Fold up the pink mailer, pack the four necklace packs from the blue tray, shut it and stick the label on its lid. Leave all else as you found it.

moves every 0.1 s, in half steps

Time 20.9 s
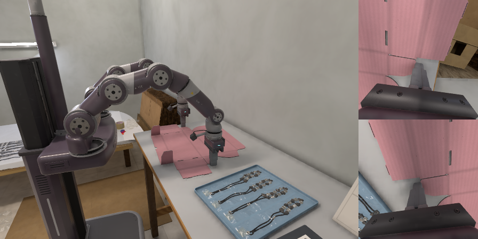C520 R536625443501600499473502596000e481524434 L505625559500600501473499596000e452525537

R493474512
R493460519
R491456527
R488458536
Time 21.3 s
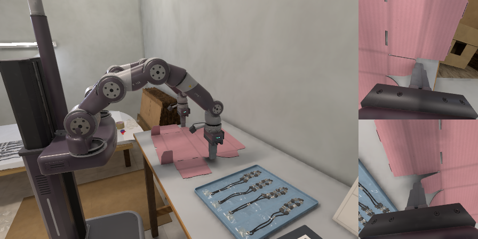C520 R535616446501600498473502596000e478519434 L505625559500600501473499596000e452525537

R484464543
R480474559
R476488572
R475510576 L499504496
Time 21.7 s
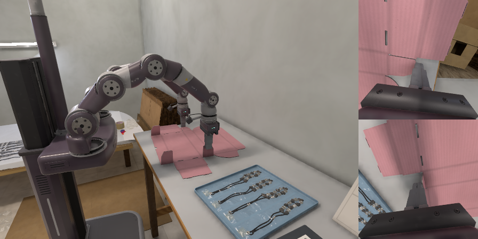C520 R532611458500600499473501596000e475516440 L505625559500600501473499596000e452525537

R476524572
R480542559
R484550543 L499504496
R489546526
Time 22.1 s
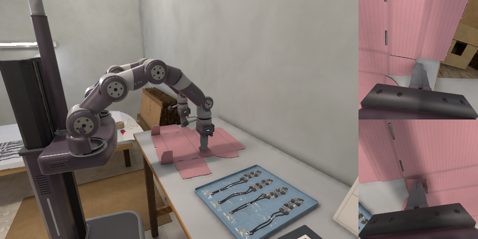C520 R529620469500600499473501596000e475521447 L505625558500600501473499596000e452525537

R494536513
R497520505
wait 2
L497504495
L498504493
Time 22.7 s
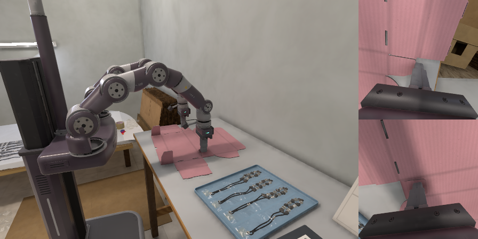C520 R529622470501600500473500596000e476524448 L505625558500600501473499596000e452525537

hold
hold
L498488493
L499474489
